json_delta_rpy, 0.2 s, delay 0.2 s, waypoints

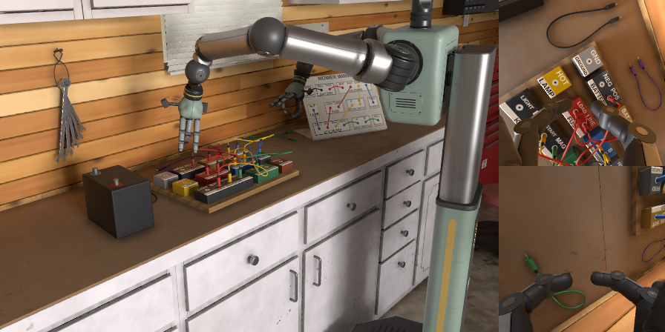R 650 -333 133, 11 50 -86, 29 81 51, 20, tips 0 -20 129, 23 102 129, 0 18 131, -23 96 135. L 711 337 200, 30 -2 -95, 63 -74 21, 24, tips 0 21 145, 23 -103 129, 0 -20 147, -23 -103 129. Base. Camera -264 1609 658, 47 -82 -33, -87 -49 -2

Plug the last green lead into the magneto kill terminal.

{"right": {"position": {"x": -7.4, "y": -36.0, "z": -45.1}, "rotation": {"roll": -14.6, "pitch": 1.6, "yaw": 7.9}, "thumb": {"thumb_x": 0.0, "thumb_y": 0.1, "thumb_z": 0.0}, "index": {"index_x": 0.0, "index_y": -0.4, "index_z": 0.1}, "middle": {"middle_x": 0.0, "middle_y": 0.7, "middle_z": -0.9}, "ring": {"ring_x": 0.0, "ring_y": 4.2, "ring_z": -4.0}}, "left": {"position": {"x": 0.0, "y": 0.5, "z": -0.1}, "rotation": {"roll": -0.1, "pitch": 0.0, "yaw": 0.0}, "thumb": {"thumb_x": 0.0, "thumb_y": -0.4, "thumb_z": 0.1}, "index": {"index_x": 0.0, "index_y": 0.1, "index_z": -0.1}, "middle": {"middle_x": 0.0, "middle_y": -0.1, "middle_z": 0.0}, "ring": {"ring_x": 0.0, "ring_y": -0.2, "ring_z": 0.3}}, "base": {"forward": 0.2, "left": 0.3, "turn_left": 0.0}}
